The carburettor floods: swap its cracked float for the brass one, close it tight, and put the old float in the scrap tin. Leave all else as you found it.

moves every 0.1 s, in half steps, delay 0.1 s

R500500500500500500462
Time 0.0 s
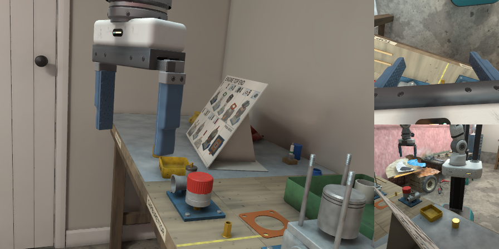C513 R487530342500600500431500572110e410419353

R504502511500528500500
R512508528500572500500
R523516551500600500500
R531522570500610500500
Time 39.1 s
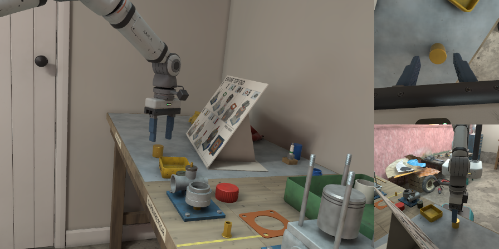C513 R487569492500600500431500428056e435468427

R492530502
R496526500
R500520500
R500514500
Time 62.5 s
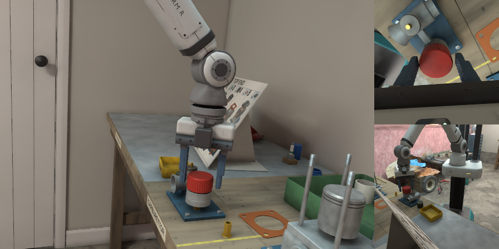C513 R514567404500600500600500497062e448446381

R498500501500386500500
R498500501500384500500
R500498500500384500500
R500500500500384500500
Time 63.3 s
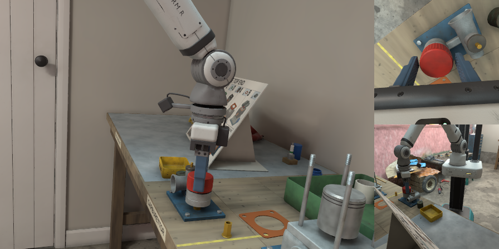C513 R514567404500600500494500600062e448446382

R500500500500384500500
R499498498500384500500
R500500500500384500500
R500500500500386500500
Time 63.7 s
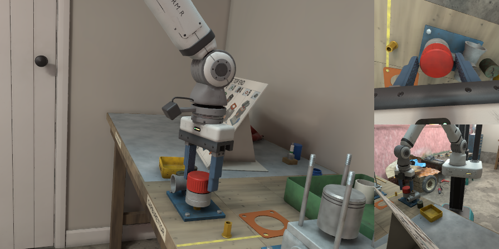C513 R514567404500600500421500562062e448446381

R500500500500386500500
R500498500500384500500
R499498498500384500500
R500500500500384500500
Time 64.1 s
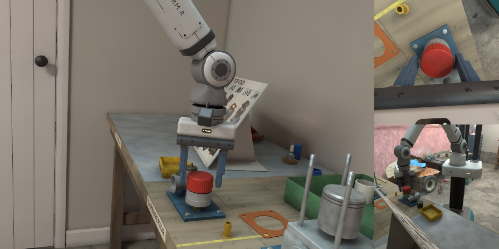C513 R514567404500600500401500483062e448446381

R500500500500384500500
R500500500500384500500
R500500500500386500500
R500500500500410500500
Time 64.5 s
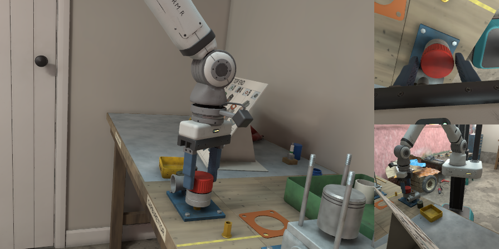C513 R514567404500600500447500415062e448446381

R500500500500454500500
hold
hold
R500498500500500500460
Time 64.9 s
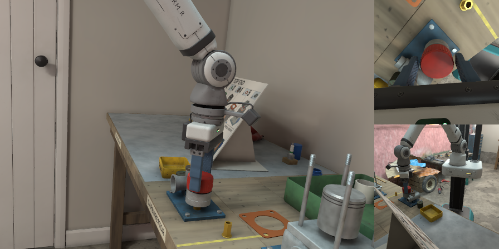C513 R514567404500600500465500406062e448446381

R500498500500500500460
R500500500500500500460
R500500500500502500460
R500500500500500500460
R500500500500500500490
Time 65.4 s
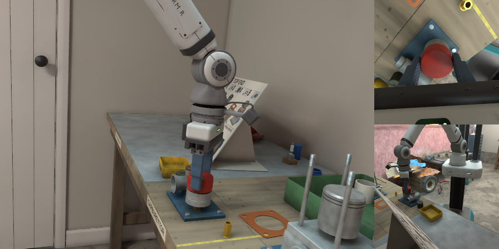C513 R514567404500600500465500406051e448446381

R500500500500526500490
R500500500500570500490
R500500500500602500500
R500500500500614500500
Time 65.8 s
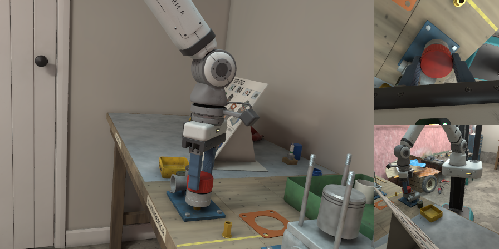C513 R514567404500600500437500422051e448446381

R500500500500616500500
R501500502500616500500
R501500502500616500500
R501500502500614500500
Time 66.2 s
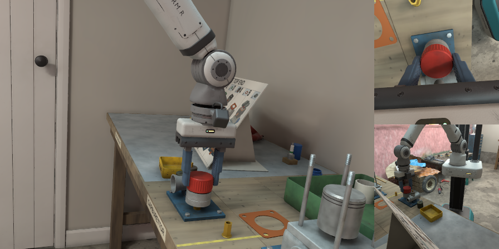C513 R514567404500600500400500495051e448446381

R501500502500614500500
R501500502500616500500
R501500502500616500500
R503500501500616500500
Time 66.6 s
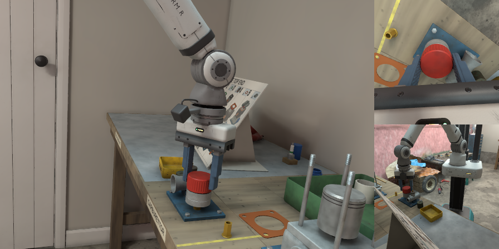C513 R514567404500600500429500571051e448446381

R503500501500616500500
R503500501500616500500
R503500501500616500500
R503500501500616500500
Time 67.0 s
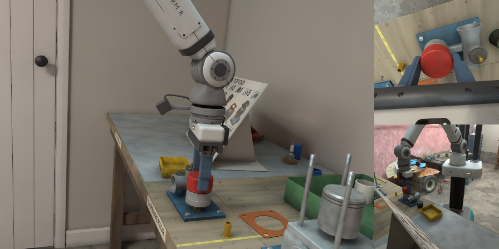C513 R514567404500600500516500599051e448446381

R503500501500614500500
R502500499500614500500
R502500499500616500500
R502500499500616500500
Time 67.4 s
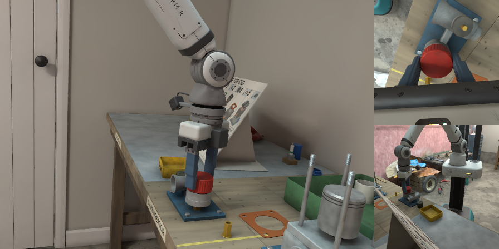C513 R514567404500600500577500563051e448446381

R502500499500616500500
R502500499500616500500
R502500499500590500500
R502500499500546500500
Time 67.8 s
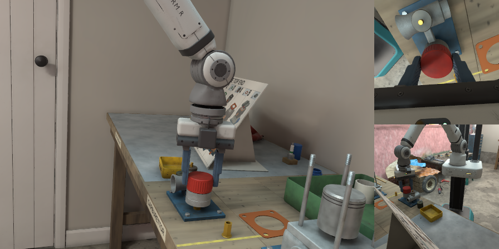C513 R514567404500600500599500486051e448446382

hold
hold
hold
R501500497500500500511
hold
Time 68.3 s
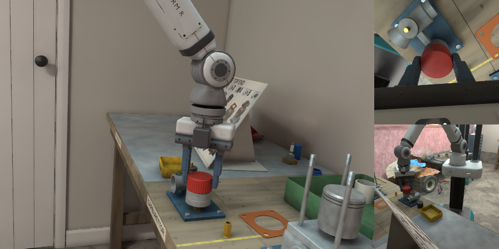C513 R514567404500600500597500474051e448446381

hold
hold
hold
hold
R500500500500474500500
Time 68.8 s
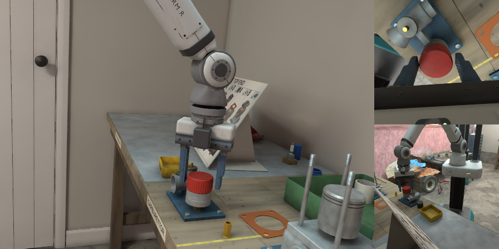C513 R514567404500600500597500475062e448446381

R500500500500430500500
R498500501500396500500
R498500501500386500500
R500498500500384500500
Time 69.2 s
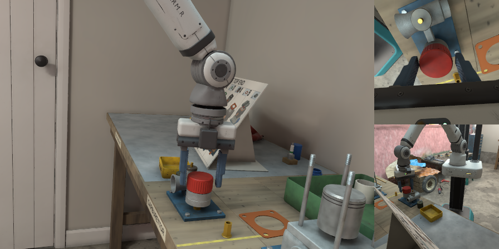C513 R514567404500600500593500537062e448446381

R500498500500384500500
R500500500500386500500
R500500500500386500500
R500500500498384501500
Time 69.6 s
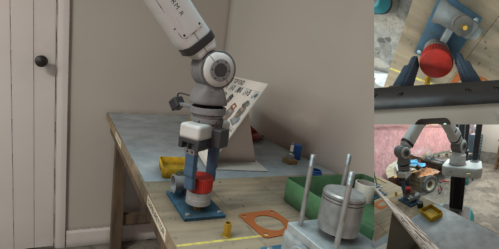C513 R514567404500600500535500594062e448446381

R500500500498384501500
R500500500500384500500
R500500500501384502500
R499498498500384500500
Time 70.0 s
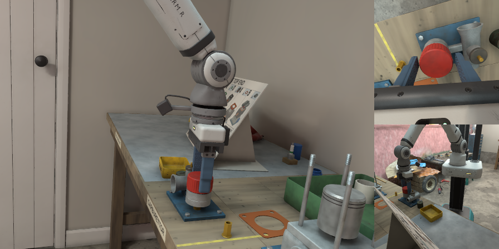C513 R514567404500600500463500593062e448446381

R500500500500386500500
R500500500500386500500
R500500500500384500500
R500498500500384500500
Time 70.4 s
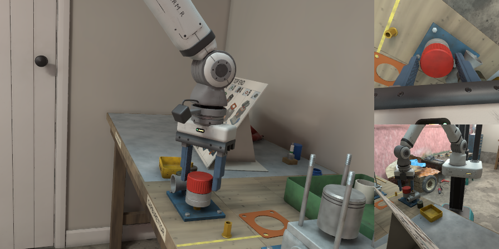C513 R514567404500600500403500524062e448446381

R500498500500384500500
R500500500500384500500
R499500498500386500500
R499500498500386500500
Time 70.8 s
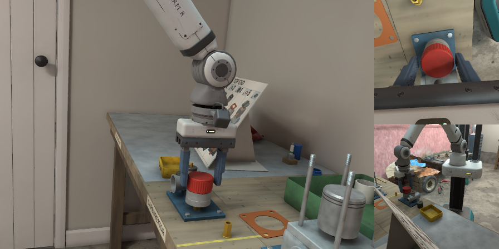C513 R514567404500600500412500453062e448446382

R500500500500384500500
R500500500500408500500
R500500500500454500500
hold
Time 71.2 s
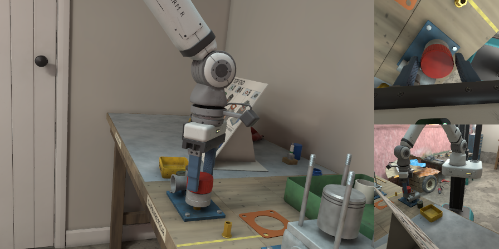C513 R514567404500600500464500407062e448446382

hold
R500498500500500500460
R500498500500500500460
R500500500500500500460
hold
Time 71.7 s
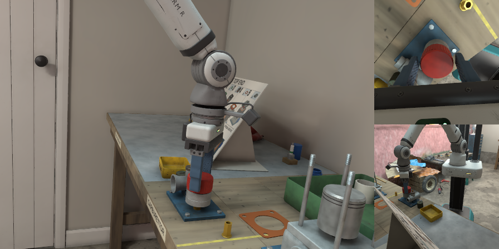C513 R514567404500600500465500406062e448446382

hold
R500498500500500500460
R500498500500500500460
R500498500500500500490
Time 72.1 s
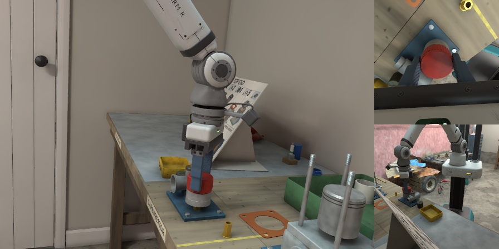C513 R514567404500600500465500406051e449446382

R500498500500526500490
R500498500500570500490
R500498500500602500500
R500498500500614500500
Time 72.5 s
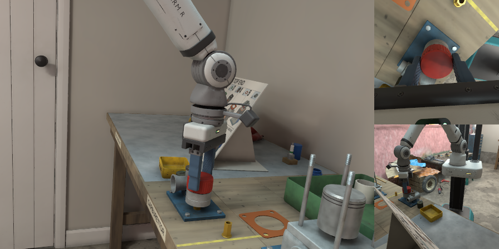C513 R514567404500600500437500422051e449446381

R501498502500616500500
R501498502500616500500
R501498502500616500500
R501498502499616498500
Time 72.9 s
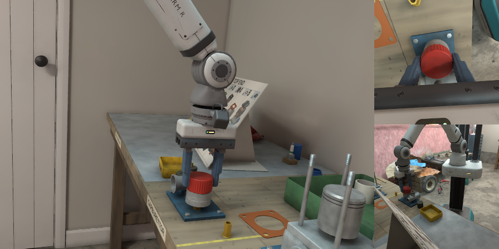C513 R514567404500600500400500495051e449446381

R501498502499616498500
R501498502500614500500
R503498501500614500500
R503498501499616498500
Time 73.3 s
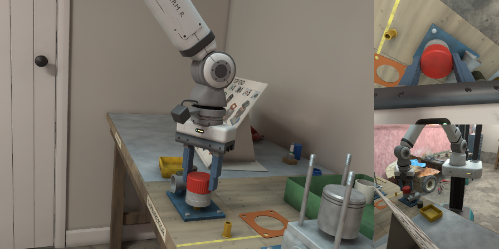C513 R514567404500600500429500570051e448446381

R503498501499616498500
R503498501500616500500
R503498501500616500500
R503498501498616501500
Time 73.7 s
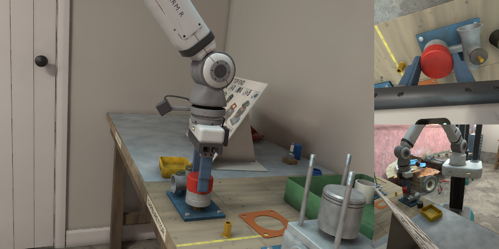C513 R514567404500600501505499600051e448446381

R503498501498616501500
R503498498497616499500
R503498498497614499500
R503498498498614501500
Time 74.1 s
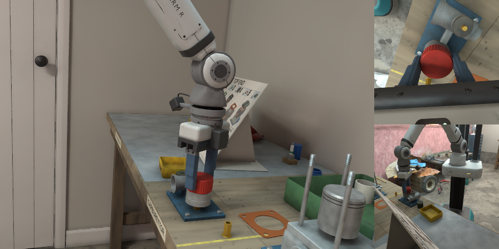C513 R514567404500600501584500555051e448446381

R502498499498616501500
R502498499498616501500
R501498497498590501500
R501498497498546501500
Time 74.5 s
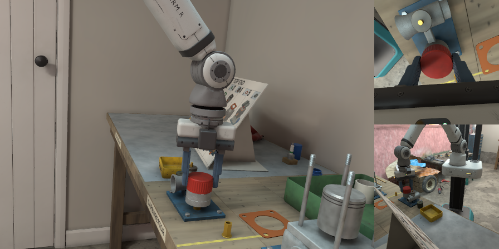C513 R514567405500600501599500486051e448446381

hold
hold
hold
R501498497498522501500
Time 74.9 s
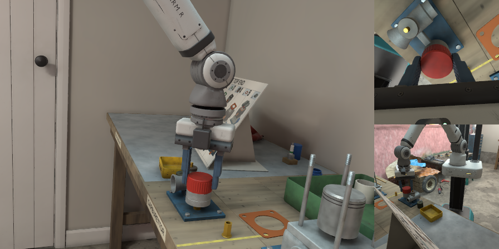C513 R514567404500600500597500475051e448446381

R501498497498546501500
R501498497498556501500
R501498497500556500500
R501498497500556500500
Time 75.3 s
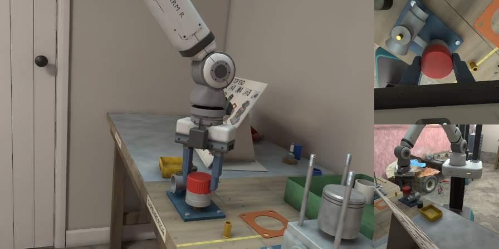C513 R514567404500600500582500443051e448446382

R499498498500554500500
R502498499500536500500
hold
hold
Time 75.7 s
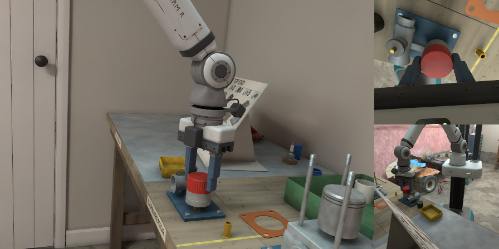C513 R514567404500600500568500427051e449446382

R500498500500510500511
hold
hold
hold
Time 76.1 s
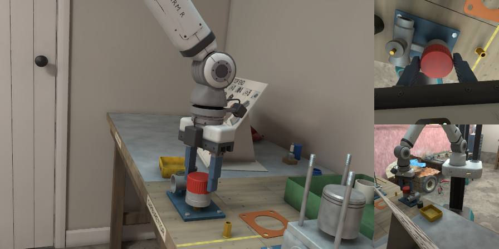C513 R514567404500600500566500425062e449446382

R500500500500496500500
R500500500500458500500
R500500500500418500500
R499500498500396500500
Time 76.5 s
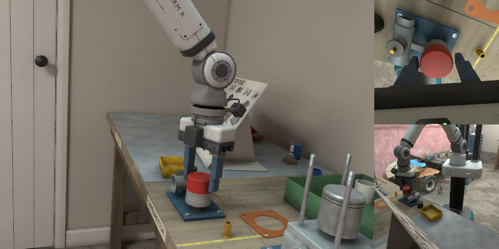C513 R514567404500600500579500439061e449446382

R499500498500392500500
R500500500500392500500
R500500500500392500500
R500500500501392502500
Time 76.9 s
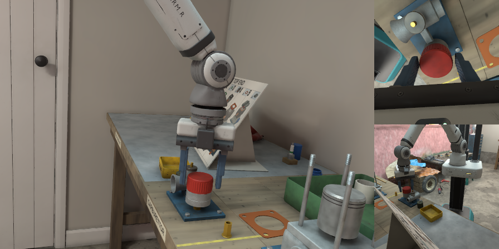C513 R514567404500600500598500522061e448446382

R500500500501392502500
R500500500500394500500
R500498500500400500500
R500498500500436500500
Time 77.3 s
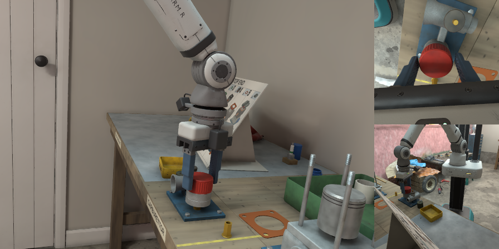C513 R514567404500600500563500578061e449446382

R500500500500476500500
R500500500500496500500
R500500500500500500460
R499500498500500500460
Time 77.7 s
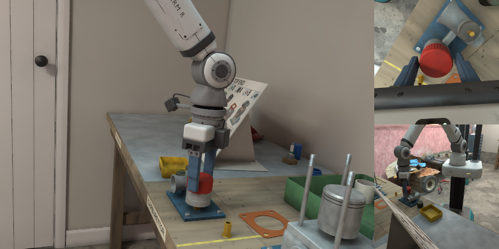C513 R514567404500600500546500589061e449446382

R499500498500500500460
R500498500500500500460
R500498500500500500490
R500498500500500500490
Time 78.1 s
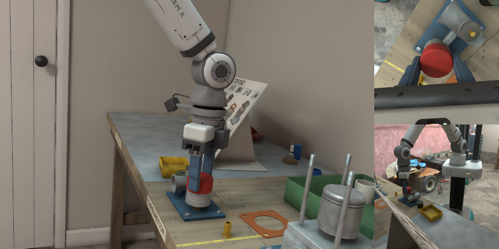C513 R514567404500600500546500589051e449446381

R500498500500500500490
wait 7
R500496500
hold
hold
R500496500500524500500
R500496500500546500500
R500496500500560500500
R498498501500560500500
